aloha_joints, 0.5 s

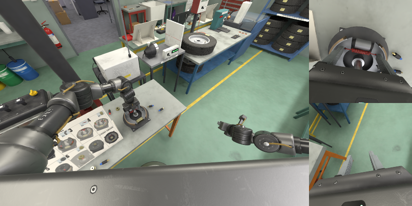R joints 33 78 -92 123 11 -60 -78, 388 -487 136, 59 -27 -76, -42 -91 0, 50. L joints 70 11 -100 60 -69 -10 -7, 566 145 78, 0 0 -100, 57 -82 0, 99. Torso joints 899. Base. Camera 123 -4 785, 59 -3 -81, -5 -100 0
[1.223, 0.200, -1.737, 1.051, -1.198, -0.180, -0.120, 0.90, 0.578, 1.365, -1.598, 2.139, 0.191, -1.041, -1.361, 0.46, 0.899, 0.000, 0.000, 0.000]

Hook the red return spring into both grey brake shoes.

[1.251, 0.235, -1.709, 1.207, -1.240, -0.253, -0.011, 0.90, 0.577, 1.366, -1.599, 2.141, 0.197, -1.042, -1.364, 0.46, 0.899, 0.000, 0.000, 0.000]
